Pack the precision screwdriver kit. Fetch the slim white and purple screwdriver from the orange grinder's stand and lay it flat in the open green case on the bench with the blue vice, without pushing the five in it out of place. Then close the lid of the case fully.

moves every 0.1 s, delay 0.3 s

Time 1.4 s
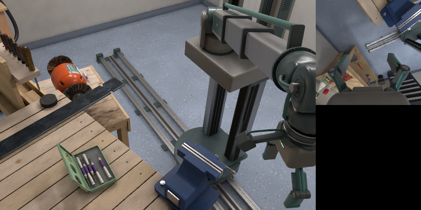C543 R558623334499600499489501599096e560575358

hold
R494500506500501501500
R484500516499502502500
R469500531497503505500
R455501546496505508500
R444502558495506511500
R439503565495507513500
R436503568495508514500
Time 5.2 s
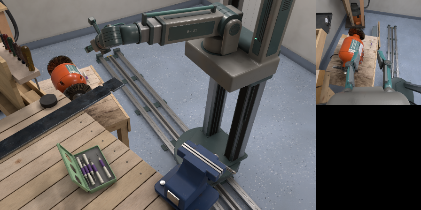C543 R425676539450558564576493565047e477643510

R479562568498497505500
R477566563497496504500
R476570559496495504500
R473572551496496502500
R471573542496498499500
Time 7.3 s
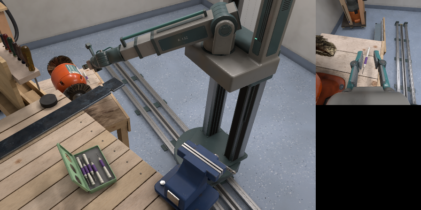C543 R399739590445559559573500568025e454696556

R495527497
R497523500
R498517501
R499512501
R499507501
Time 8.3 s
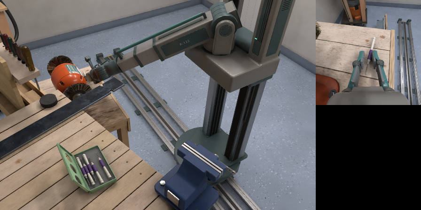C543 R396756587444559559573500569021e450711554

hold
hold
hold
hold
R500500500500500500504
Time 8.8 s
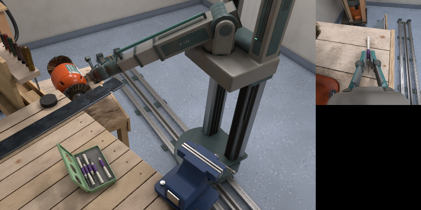C543 R396756587444559559573500569009e450711554

hold
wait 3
R501493499
R502485498
R503475497
R503469497
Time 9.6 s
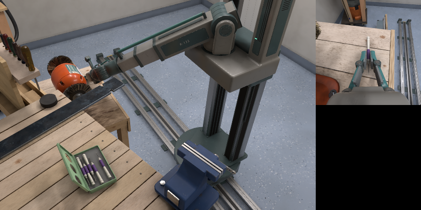C543 R396756587444559559573500569009e450711554

R503469497
R503473497
R502483498
hold
hold
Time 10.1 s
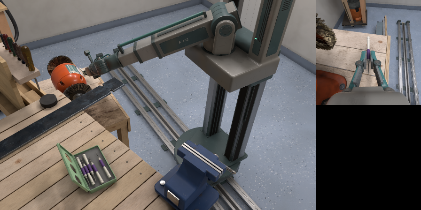C543 R397745586444559559573500569009e452702553

hold
R502491505502495503500
R504481510505490507500
R506466516507482512500
R506453518508476515500
R503442514503471518500
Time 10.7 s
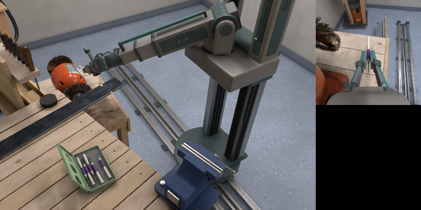C543 R397741586443558558572500570009e453698553

R500434507497469519500
R496432494492468519500
R493433483491468518500
R492437470493466516500
R492440461497465513500
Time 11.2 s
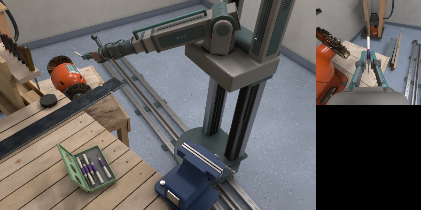C543 R399721592416539536543509590009e470689568

R495450454504464508500
R497461451512465502500
R500469447517466498500
R502474444519467495500
R505477438519468493500
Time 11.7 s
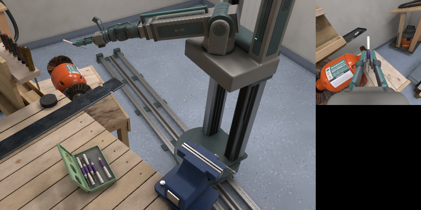C543 R396695579403522487491520598009e475676580

R507479433518469492500
R509481429516471492500
R511483427513474493500
R512486425510476494500
R514488425507477496500
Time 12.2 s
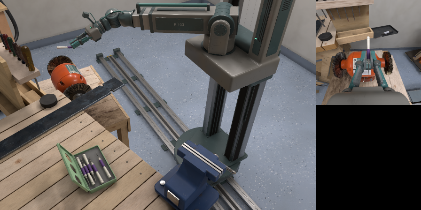C543 R398683554421537451446497584009e467660577

R515490425504477497500
R517491425502478497500
R518493425501478498500
R519495425501478499500
R520496426501478499500
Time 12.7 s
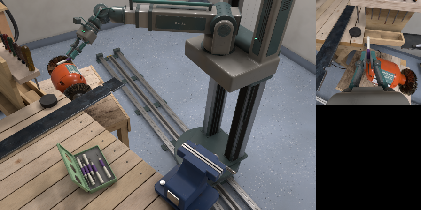C543 R404677523446552433419491558009e460648560

R521497426502478499500
R522499427502478499500
R522500427502477499500
R523501427502477499500
R524501427503476499500
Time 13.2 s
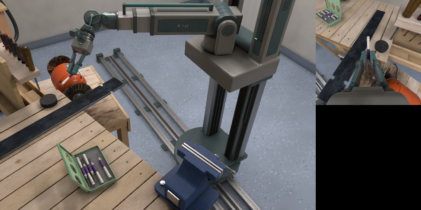C543 R413675491472555422405492529009e454645539

R525502427503477499500
R525503428502477498500
R525504429502478498500
R526504429501478497500
R526505429500479497500
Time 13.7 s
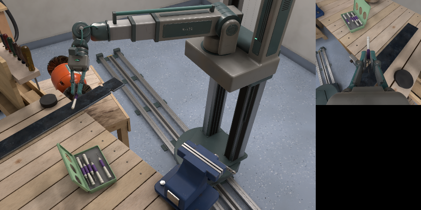C543 R424675459500559419400493495009e447643513

R527505430499480497500
R526506432499482497500
R526505436499485497500
R521504448500489498500
R516503462500493499500
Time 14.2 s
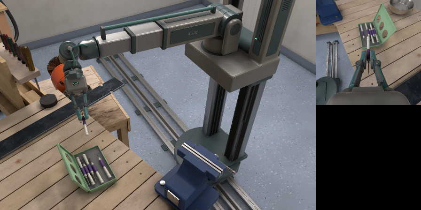C543 R435677429528560425407497463009e441644484

R509502476500496499500
R505501486
R502501493
R501501497500499500500
hold
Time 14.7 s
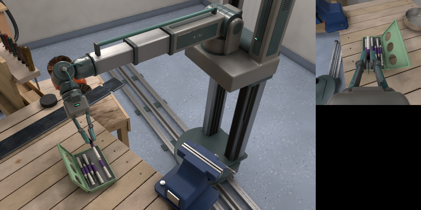C543 R444679408541559431414500448009e440646462

hold
R500500500
hold
hold
R501507497502501501500
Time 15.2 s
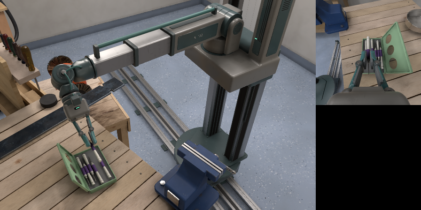C543 R445680406543559431415500447009e440647460

R503514494504501502500
R505522491506501504500
R505526491507501504500
R504526493
R502523495503500502500
R501517498
R500512499500500501510
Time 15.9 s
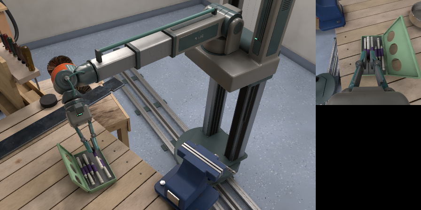C543 R446686403540564435415500448009e443650456

R500507500500500500504
hold
hold
hold
hold
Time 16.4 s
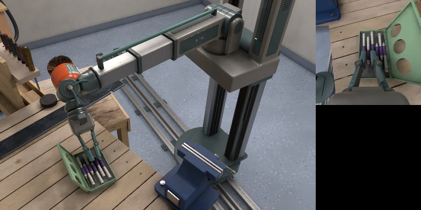C543 R446693402538567436414500448017e444655454

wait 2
R500492500
R499483499
R498469499
R497458498499500500497
R495449496498500499500
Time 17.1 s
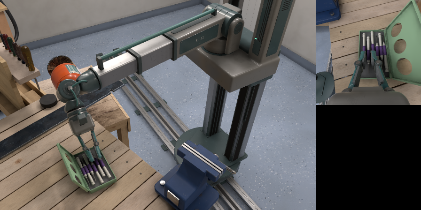C543 R446693402539567436414500448013e444655454

R490445492497500498494
R479451483496501497500
R468462474495501497487
R458479466495501497500
R454493462495500497500
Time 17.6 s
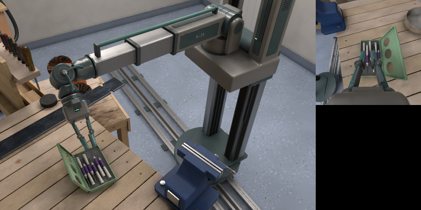C543 R445675401539565435414500448013e442640453

R457509465496500498500
R465521471496500498500
R479528482
R492528491
R499519498
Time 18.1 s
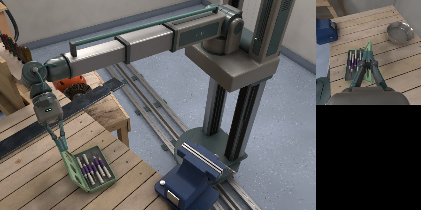C543 R428666387541559431414500449000e424635442

hold
hold
hold
hold
R509499505
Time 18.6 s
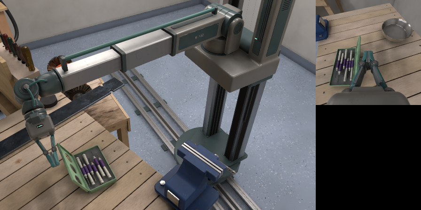C543 R423676382542557429414500449000e419644438

R518498510
R528497516
R533497519
R535501520
R536506521
R534513520
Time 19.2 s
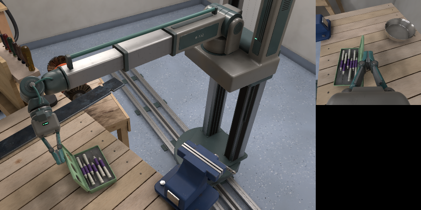C543 R428675385542557429414500449000e424644441

R531519518
R526525515
R522529512
R516528509
R511524506
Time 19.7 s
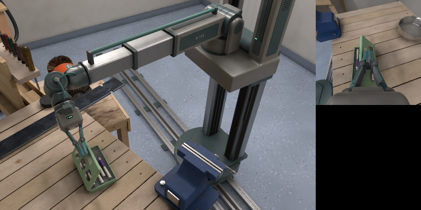C543 R443678394542557429414500449000e438647450

R506519503
R503514502
R501510501
R500509500
R500508500
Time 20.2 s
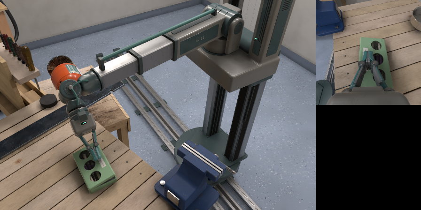C543 R450689398542557429414500449000e445656454

R500509500
hold
hold
R500499500
R500490500502500501516
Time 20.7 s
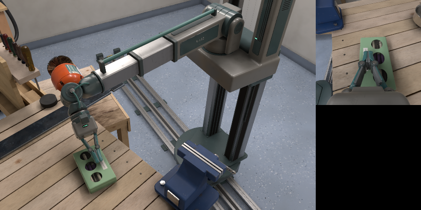C543 R450692398542556429414500449000e445659454

R499475503
R499460507501500500540
R497452516500500500540
R495450522500500500540
R493454528500500500540
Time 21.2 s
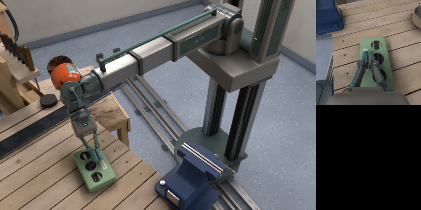C543 R450689398542557429414500449007e446656454

R494461530500500500540
R495472526500500499535
R496480519
R497489511
hold
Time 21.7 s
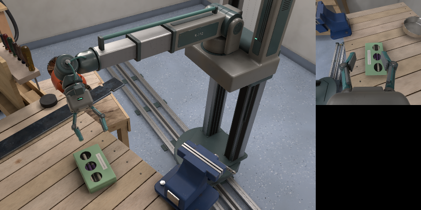C543 R448669408541558430414500449075e444639463

hold
hold
hold
hold
hold
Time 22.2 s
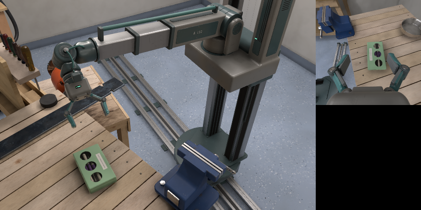C543 R447664413542557429414500449096e443634467

hold
hold
hold
hold
hold
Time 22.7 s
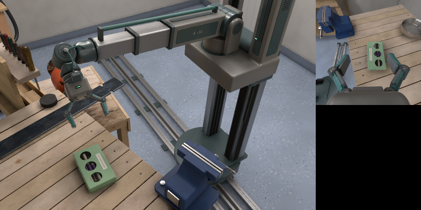C543 R447664413542557430414500449096e443634467

hold
hold
hold
hold
hold
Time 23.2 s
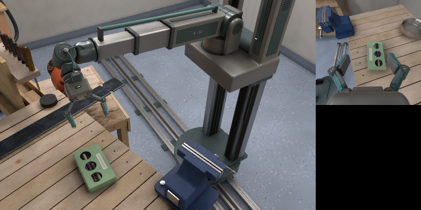C543 R447664413542557429414500449096e443634467

done
